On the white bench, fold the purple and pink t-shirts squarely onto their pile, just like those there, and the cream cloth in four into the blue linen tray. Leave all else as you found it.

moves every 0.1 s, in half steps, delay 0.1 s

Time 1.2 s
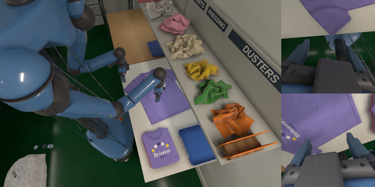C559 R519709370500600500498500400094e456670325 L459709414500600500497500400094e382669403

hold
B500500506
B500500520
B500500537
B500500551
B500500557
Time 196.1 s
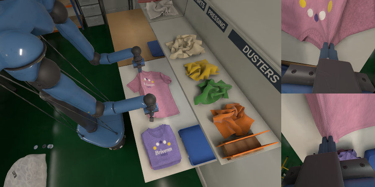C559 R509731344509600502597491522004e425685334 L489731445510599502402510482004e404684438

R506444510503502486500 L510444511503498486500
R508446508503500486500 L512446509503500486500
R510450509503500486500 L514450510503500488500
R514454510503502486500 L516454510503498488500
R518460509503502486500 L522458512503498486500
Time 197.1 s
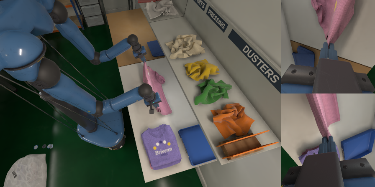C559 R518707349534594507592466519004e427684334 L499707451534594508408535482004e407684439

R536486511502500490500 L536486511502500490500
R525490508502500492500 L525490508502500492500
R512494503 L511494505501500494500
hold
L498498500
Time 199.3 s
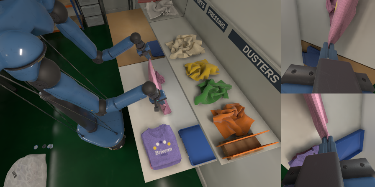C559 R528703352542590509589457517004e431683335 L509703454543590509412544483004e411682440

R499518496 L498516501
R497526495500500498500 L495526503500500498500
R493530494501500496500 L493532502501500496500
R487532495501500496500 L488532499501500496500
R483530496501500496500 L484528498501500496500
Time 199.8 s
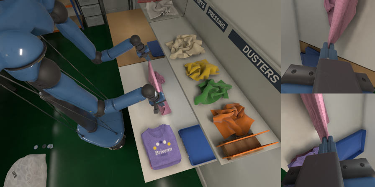C559 R527708350544589509588455517004e428684335 L508708455544589510412545483004e408683440

R477526494501500496500 L476528496501500496500
R473524493501500496500 L473526493501500496500
R471526493501500496500 L471526493501500496500
R471526493501500496500 L471526493501500496500
R473526493 L473526493501500496500
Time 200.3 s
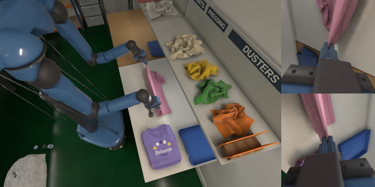C559 R521716349546588510586452516004e417686333 L502716454547588510414548483004e398686439

R475526494501500496500 L474526496501500496500
R475526494 L474526496501500496500
R474528496501502496500 L475528494501500496500
R474528496499502496500 L475528494501500496500
R475526494499500496500 L475526494501500496500
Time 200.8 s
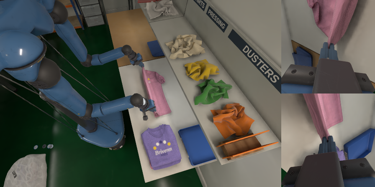C559 R514724348549586511585450516004e407687332 L495724452550586511415551484004e387687437

R475526494501500496500 L475526494501500496500
R475526494501500496500 L474526496501500496500
R475526494501500496500 L474526496501500496500
R475526494501500496500 L475526494501500496500
R473528493501500496500 L475528494501500496500
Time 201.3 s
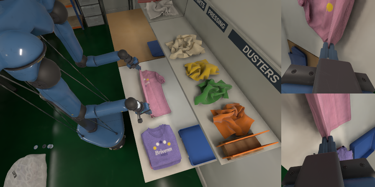C559 R507731346552585511583447515004e397687330 L488731451552584512417554484004e377687436

R472528495501500496500 L473528493501500496500
R474526496501500496500 L473526493
R475526494501500496500 L475528494501500496500
R473526493501500496500 L474528496
R472526495501500496500 L472526495501500496500
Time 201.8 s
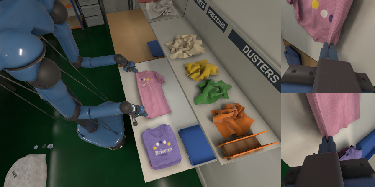C559 R499739344555583512581444515004e388686330 L480739449555583512419556484004e369687436

R473524493501500496500 L471522493501500496500
R471520493501500496500 L471520493501500496500
R469516492 L468518494
R467514492500500498500 L467514494500500498500
R468512494 L471510493
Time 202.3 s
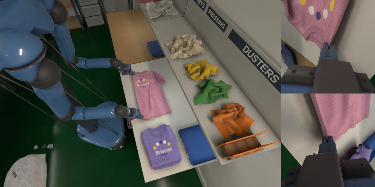C559 R491745343557581512580442515004e379684329 L472746447557581513420559485004e360685436

R470510495500500498500 L473510493500500498500
R479506495 L477506494
R484504496500500498500 L483504496500500498500
R490502498
hold
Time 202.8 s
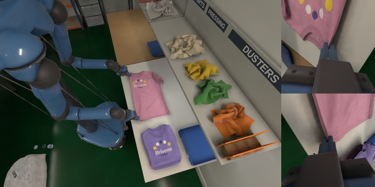C559 R484748341558580513579440514004e372682329 L465748446559580513422560485004e353683436

L500500500
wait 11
R500500500500500500514 L500500500500500500514
hold
hold
hold
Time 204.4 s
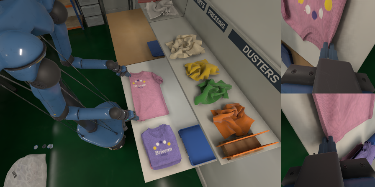C559 R484748341558580513579440514004e372682329 L465748446559580513421560485004e353683436

hold
hold
hold
hold
R486484497 L486484497
R475468494500500500503 L473468493
